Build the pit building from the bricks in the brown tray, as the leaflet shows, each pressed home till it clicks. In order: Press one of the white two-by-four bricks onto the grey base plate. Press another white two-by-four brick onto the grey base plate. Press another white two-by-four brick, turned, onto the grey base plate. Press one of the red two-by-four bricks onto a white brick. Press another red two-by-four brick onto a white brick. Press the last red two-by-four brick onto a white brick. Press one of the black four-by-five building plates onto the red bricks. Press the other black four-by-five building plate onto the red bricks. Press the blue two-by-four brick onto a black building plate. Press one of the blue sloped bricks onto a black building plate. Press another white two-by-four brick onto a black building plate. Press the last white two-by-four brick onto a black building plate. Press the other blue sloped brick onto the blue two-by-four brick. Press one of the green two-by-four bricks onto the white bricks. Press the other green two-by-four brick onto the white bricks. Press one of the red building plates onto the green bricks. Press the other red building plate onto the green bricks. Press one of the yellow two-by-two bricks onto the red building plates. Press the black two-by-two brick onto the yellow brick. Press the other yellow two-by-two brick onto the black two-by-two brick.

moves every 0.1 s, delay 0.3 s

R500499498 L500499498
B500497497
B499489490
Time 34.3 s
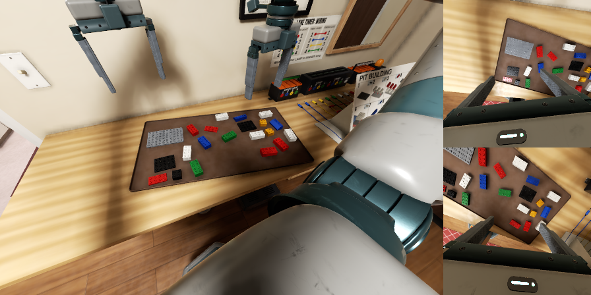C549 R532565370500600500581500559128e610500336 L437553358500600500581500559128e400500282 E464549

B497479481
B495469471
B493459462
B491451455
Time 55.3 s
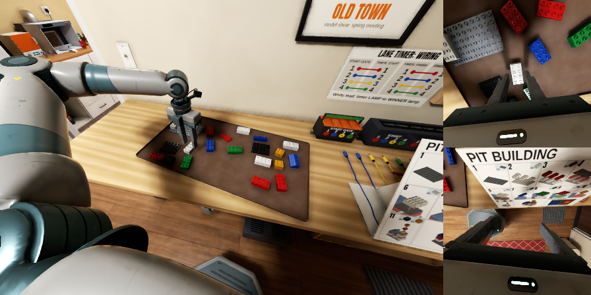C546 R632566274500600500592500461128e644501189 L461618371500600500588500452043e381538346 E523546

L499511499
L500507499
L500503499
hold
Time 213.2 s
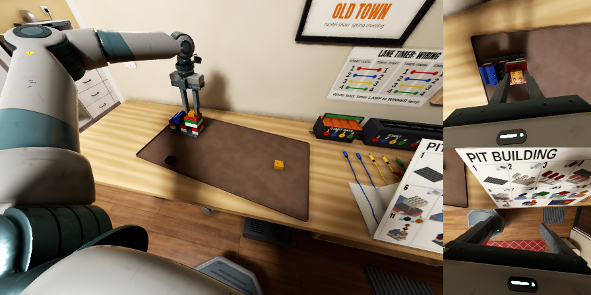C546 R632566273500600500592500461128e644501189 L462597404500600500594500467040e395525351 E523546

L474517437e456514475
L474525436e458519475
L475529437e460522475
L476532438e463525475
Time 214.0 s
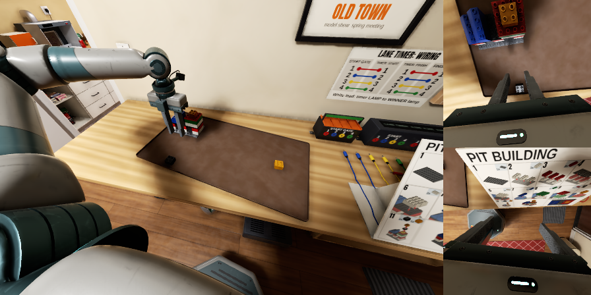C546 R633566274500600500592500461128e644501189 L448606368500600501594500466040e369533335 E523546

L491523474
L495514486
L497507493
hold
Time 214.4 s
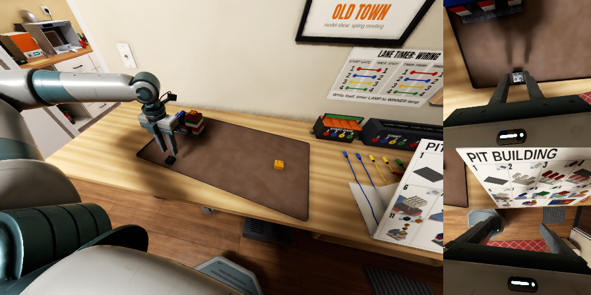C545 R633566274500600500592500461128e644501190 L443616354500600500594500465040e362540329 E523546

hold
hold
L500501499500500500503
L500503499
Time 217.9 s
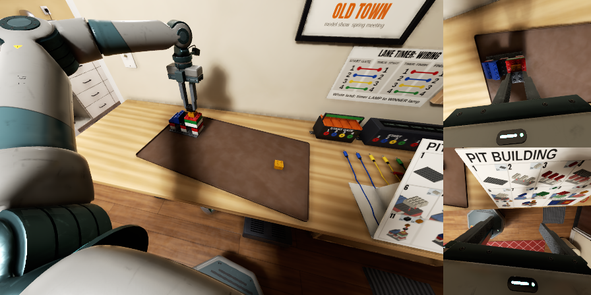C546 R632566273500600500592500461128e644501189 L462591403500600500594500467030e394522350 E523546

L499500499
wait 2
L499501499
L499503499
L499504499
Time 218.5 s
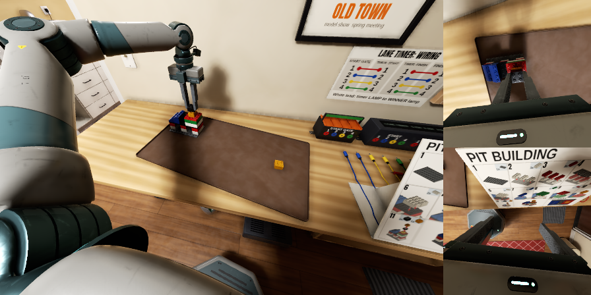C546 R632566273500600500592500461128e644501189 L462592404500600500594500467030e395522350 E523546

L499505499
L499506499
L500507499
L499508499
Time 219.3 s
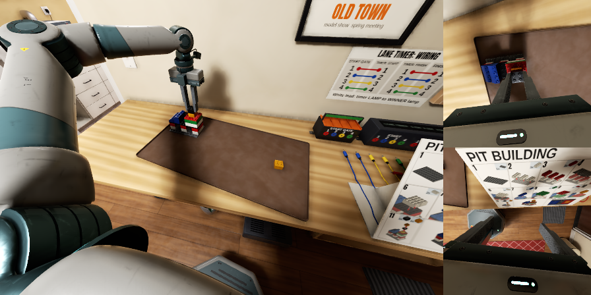C545 R632566274500600500592500461128e644501190 L462594405500600501594500467030e395523351 E523546

L499504499
L499501499
L499500499
L499499499499500500510
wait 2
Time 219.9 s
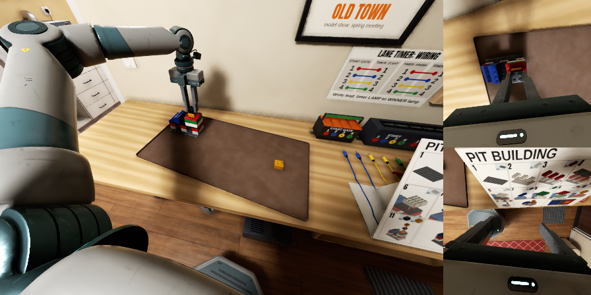C545 R633566274500600500592500461128e644501190 L462594404500600501594500467030e395524351 E523546

hold
L500496498
L500483499
L502469498e506485498
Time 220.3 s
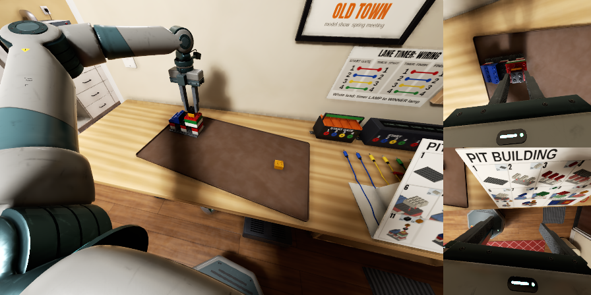C546 R632566274500600500592500461128e644501189 L462594404500600500594500467040e395524351 E523546

L512460491
L525461482501499500500
L542477472
L555495465500498500500e531486508
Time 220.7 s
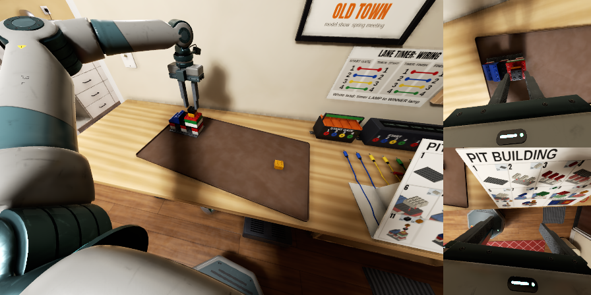C546 R632566273500600500592500461128e644501189 L462589404500600500594500467040e396522350 E523546

L563510460499498500500e537489511
L565517459499497500500e542490512
L564521458
L564523458500497499500
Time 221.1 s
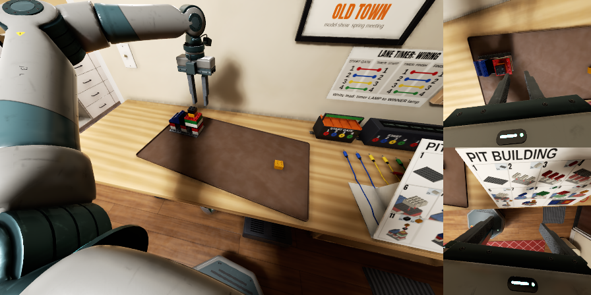C546 R632566274500600500592500461128e644501189 L479583394500600500595500469040e405515352 E523546

L563524458
L563525459500497499500e554499511
L563526459e559501510
L563527459499498499500e562502508
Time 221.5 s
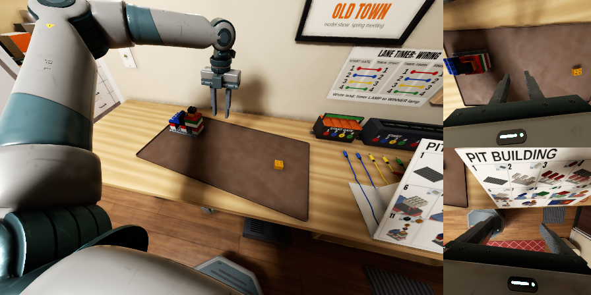C546 R632566273500600500592500461128e644501189 L501590380499600501596501472040e420513356 E523546

L563527460500498499500
L562528460500497499500
L561529460
L560530461500498499500e566514498
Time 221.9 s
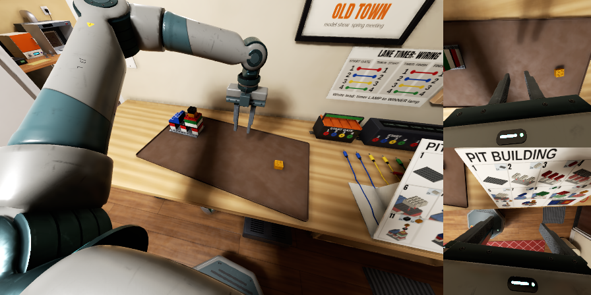C546 R632566273500600500592500461128e644501189 L520598369499600500596501474040e434513358 E523546

L557530463500498499500e564515495
L552529466500498499500e560516493
L541526473e547514493
L529522481500499499500
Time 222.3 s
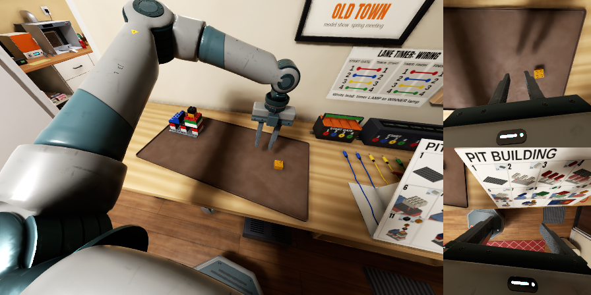C546 R632566273500600500592500461128e644501189 L540608356499600500597501476040e456516359 E523546

L515513489
L506506495
hold
L499500499
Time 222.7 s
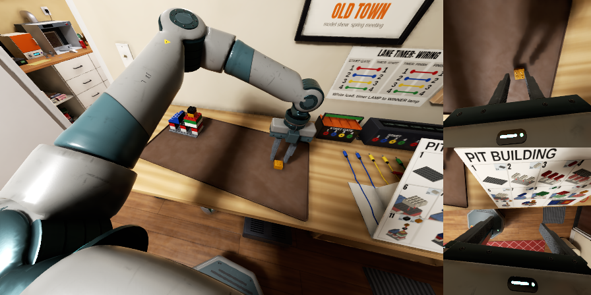C546 R632566274500600500592500461128e643501189 L554617347499600500598501478040e475520357 E523546

hold
hold
hold
hold
L497499500
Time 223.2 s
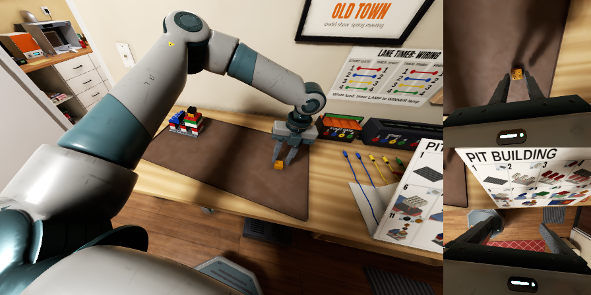C546 R632566274500600500592500461128e643501189 L555618347500600500598500478040e475521357 E523546

hold
hold
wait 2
L499500500500500500503
L499502500
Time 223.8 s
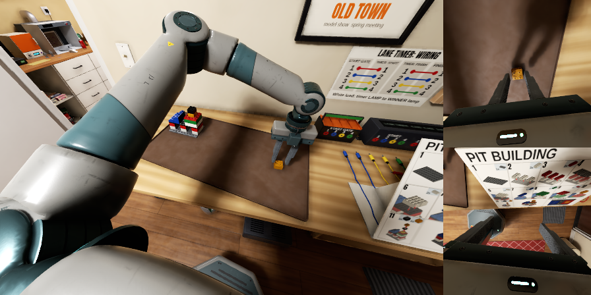C546 R632566274500600500592500461128e643501189 L554618347500600500598500478040e475521357 E523546

L499508499
L499512499
L498513499
L498511500
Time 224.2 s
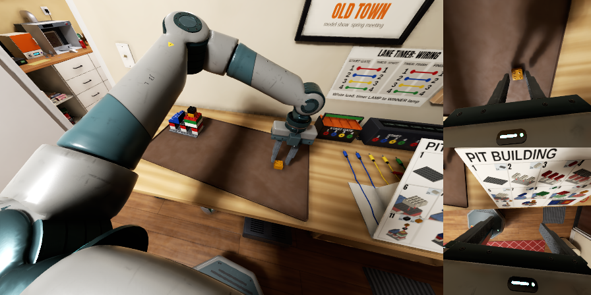C546 R632566274500600500592500461128e643501189 L554619347500600500598500478043e475521357 E523546

hold
hold
L499500499
L499499499500500500460
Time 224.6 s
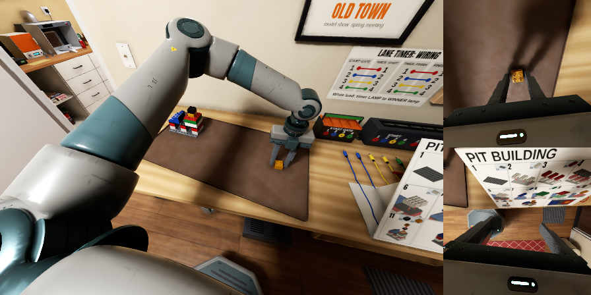C546 R632566274500600500592500461128e643501189 L554622347500600500598500478043e476523357 E523546

L499499499500500500460
L499499499500500500460
L499499500500500499490
L499499500500500499490
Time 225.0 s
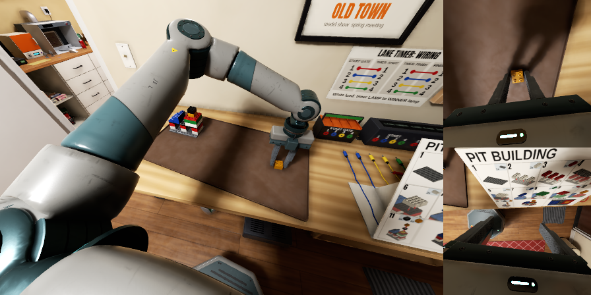C546 R632566274500600500592500461128e643501189 L554623347500600500598500478030e476524358 E523546

L499499500500500500490
L499499499500500500500
hold
hold
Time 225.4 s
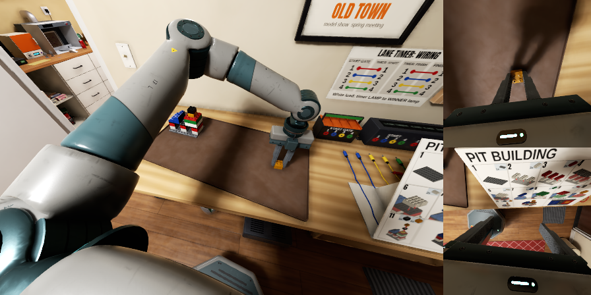C546 R632566274500600500592500461128e643501189 L554623347500600500598500478030e475524358 E523546

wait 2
L496486501
L490474505
L475465514500501500500e472481502
L459465524500502500500e456481505
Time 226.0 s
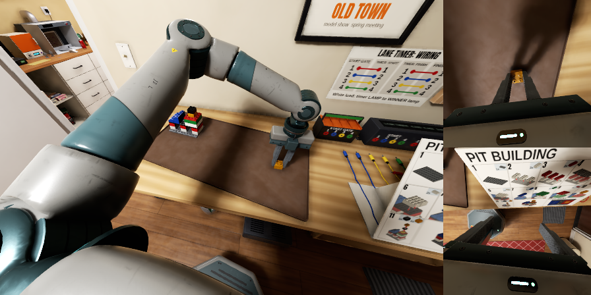C546 R632566274500600500592500461128e643501189 L554623347500600500598500478030e476524358 E523546

L447468531e444484507
L441470535499502500500e439488506
L440472536500502501500
L440473536500502501500
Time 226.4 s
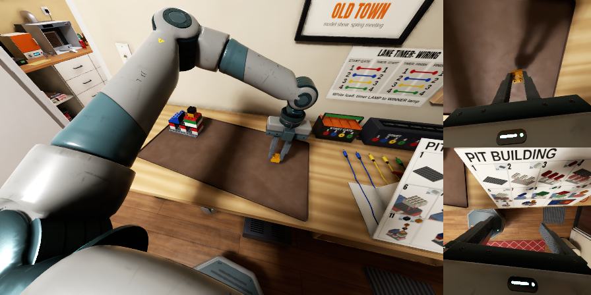C545 R632566274500600500592500461128e643501189 L548614351500600500597500477030e467519358 E523546

L439474535500502501500
L438475536500502501500e441497497
L438476537500502500500e444496494
L438477537500502500500
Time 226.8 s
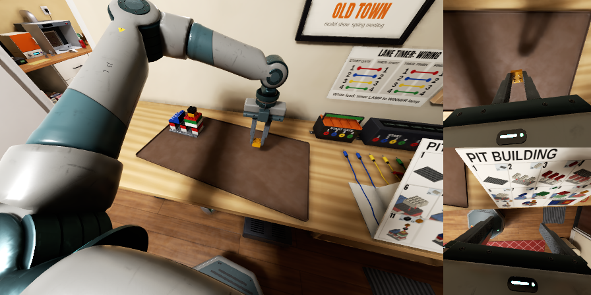C546 R632566273500600500592500461128e644501189 L529604363501600500597500475030e447515360 E523546

L438477537500502501500
L438478537500502501500
L438479538500502501500e456505490
L437480538501502500500e458505489
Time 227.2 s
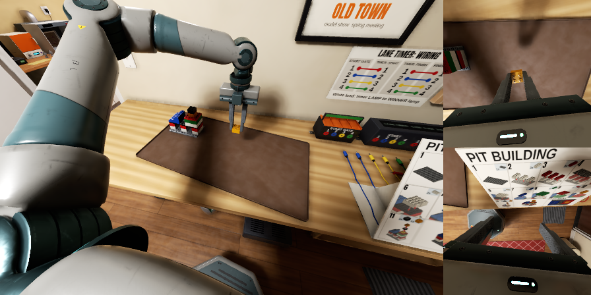C546 R632566273500600500592500461128e644501189 L509596375501600500596499473030e426514358 E523546

L437482537501503500500e461505488
L437484537e466506489
L440488535500502501500
L446493532500502501500
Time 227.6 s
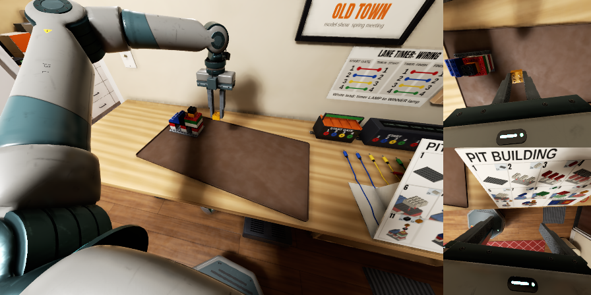C546 R632566273500600500592500461128e644502189 L486589389501600500595499470030e407516353 E523546

L458500525
L470505517
L483506509
hold
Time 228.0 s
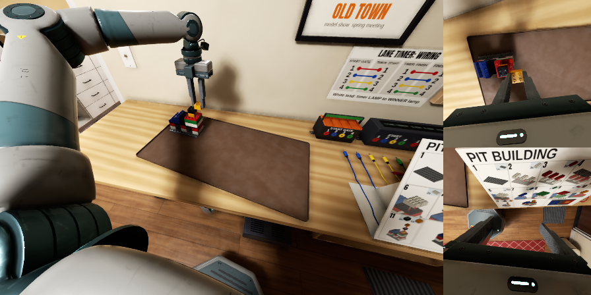C546 R632566274500600500592500461128e644501189 L469585400501600499595499468030e399518351 E523546

hold
hold
L499499499
hold
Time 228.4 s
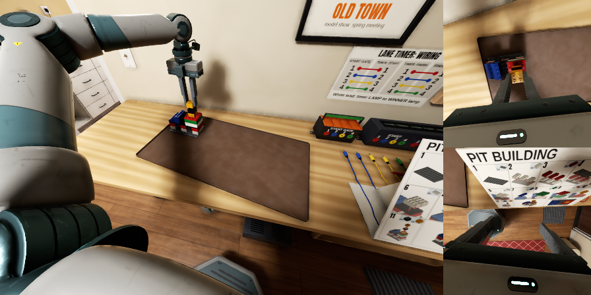C546 R632566273500600500592500461128e644501189 L462587404500600500594500467030e396520350 E523546

L499500499
L500502499
L501503498
L501504498
L500505499
L499507499
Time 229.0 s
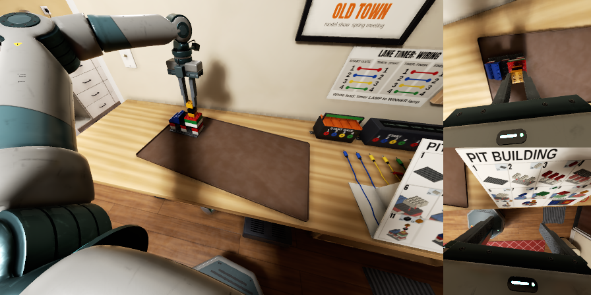C546 R632566273500600500592500461128e644501189 L462587404500600500594500467030e396521350 E523546

L499508499
L499510499
L499510499e502500501
L499508499e502500501
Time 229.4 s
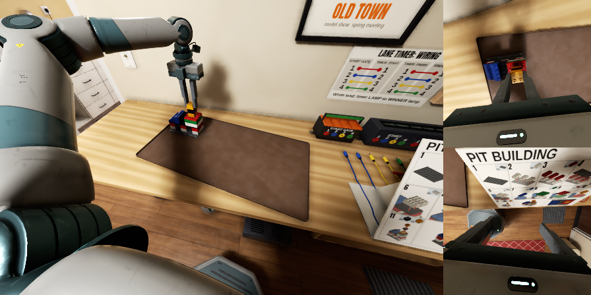C546 R632566274500600500592500461128e644501189 L462589404500600500594500467030e396521350 E523546

hold
hold
hold
L499504499
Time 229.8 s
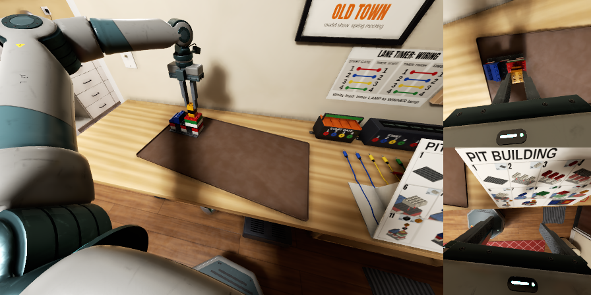C545 R632566274500600500592500461128e644501190 L462590405500600501594500467030e396521351 E523546

L499501499
L499500499
L499499499500500500510
L499499499500500500500
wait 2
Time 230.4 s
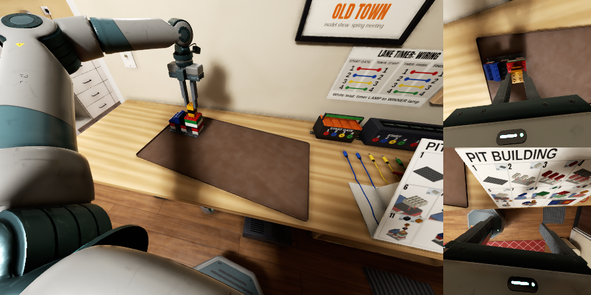C546 R633566274500600500592500461128e644501189 L462589404500600500594500467030e396521350 E523546

L499496498500500500540
L499484495500500500540
L498469488500500500530
L496459469
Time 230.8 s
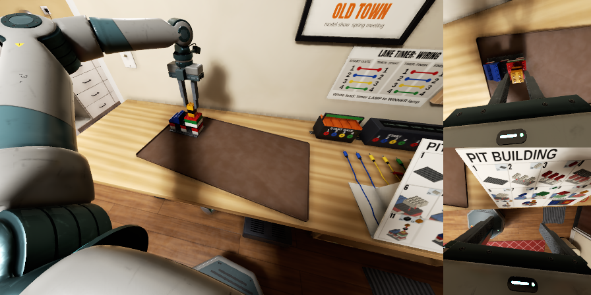C546 R632566274500600500592500461128e644501189 L462589404500600500594500467040e396521350 E523546

L493456449e478482480
L490458434e471483475
L490461428500500500528e470485473
L489467427e472490475
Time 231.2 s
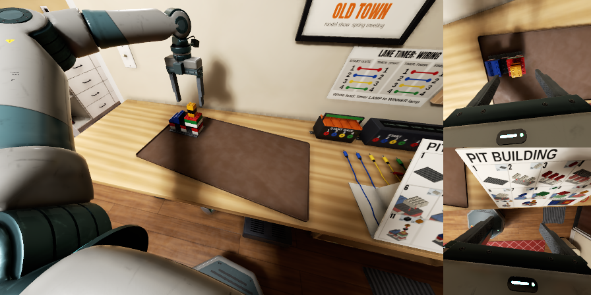C546 R632566273500600500592500461128e644501189 L461580399500600500594500467100e391517346 E523546

L490474431e475493477
L492485443
L494495457
L496500474
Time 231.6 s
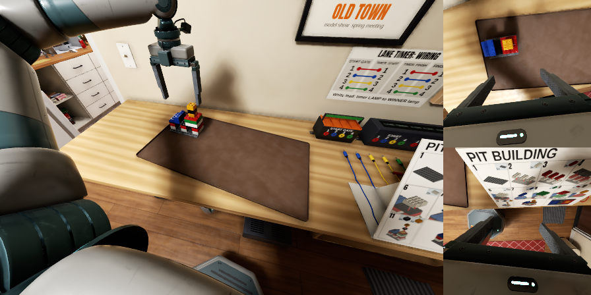C545 R632566274500600500592500461128e644501189 L458568376500600502594500467128e381513337 E523546

hold
hold
hold
hold
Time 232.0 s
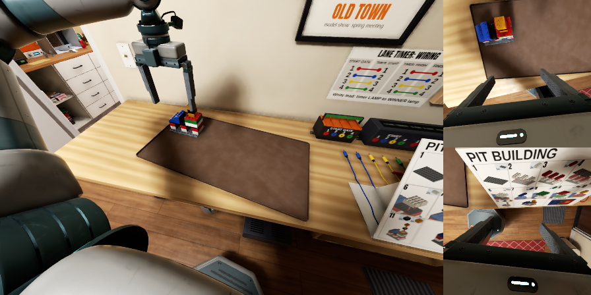C545 R633566274500600500592500461128e644501190 L457565363500600501594500467128e378513334 E523546

hold
hold
hold
L500500498
hold
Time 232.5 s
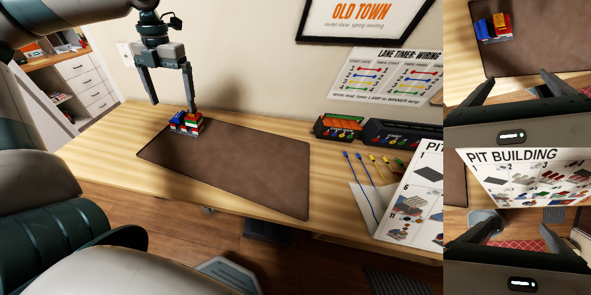C546 R633566274500600500592500461128e644501189 L457565362500600500594500467128e378513334 E523546

hold
L500499499
hold
hold
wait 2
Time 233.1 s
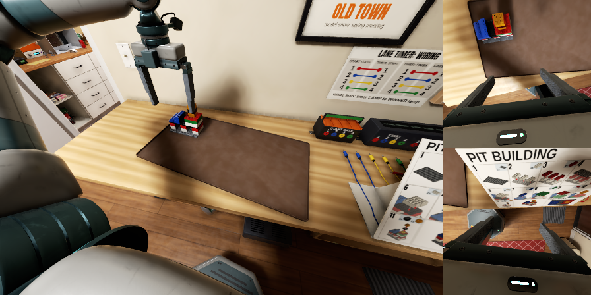C546 R633566274500600500592500461128e644501189 L457566362500600500594500467128e378513334 E523546

hold
hold
hold
hold
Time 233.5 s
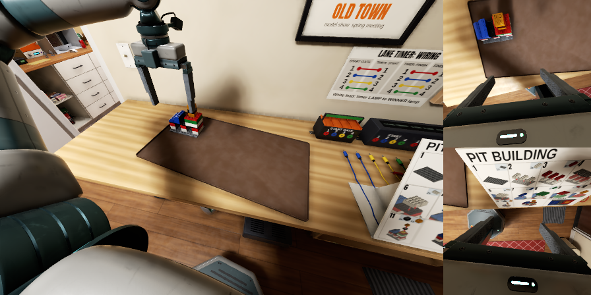C546 R633566274500600500592500461128e644501189 L457566362500600500594500467128e378513334 E523546

done
